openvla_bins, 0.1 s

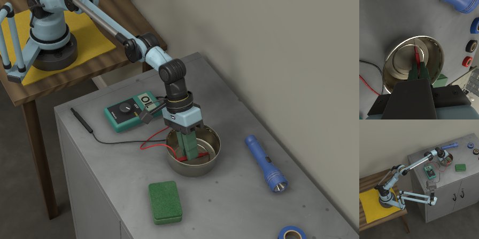R 25 81 1407, 19 89 41, 57 24 -78, 9. Camera 2062, 5 -64 -76

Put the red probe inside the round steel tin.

128 128 128 128 128 128 65
